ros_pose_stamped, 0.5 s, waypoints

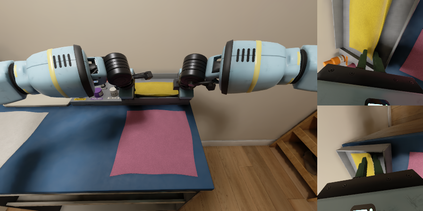R 654 -101 37, 56 0 -83, -83 0 -56, 18. L 653 117 36, 54 0 -84, -84 -1 -54, 18. Base. Head 0 45. Camera 219 0 387, 71 0 -71, 0 -100 0
right_pose: {position: {x: 0.6542, y: -0.1014, z: 0.0369}, orientation: {x: -0.678, y: 0.676, z: -0.204, w: 0.206}}
right_gripper: {position: 0.0184}
left_pose: {position: {x: 0.6532, y: 0.1167, z: 0.0363}, orientation: {x: -0.681, y: 0.676, z: -0.202, w: 0.197}}
left_gripper: {position: 0.0184}
base: {forward: 0.0000, left: 0.0000, turn_left: 0.000}
head: {pan: -0.001, tilt: 0.786}

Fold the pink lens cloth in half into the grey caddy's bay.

right_pose: {position: {x: 0.6168, y: -0.1009, z: 0.0864}, orientation: {x: -0.682, y: 0.676, z: -0.191, w: 0.201}}
left_pose: {position: {x: 0.6149, y: 0.1170, z: 0.0857}, orientation: {x: -0.682, y: 0.677, z: -0.199, w: 0.194}}
base: {forward: 0.0000, left: 0.0003, turn_left: 0.000}
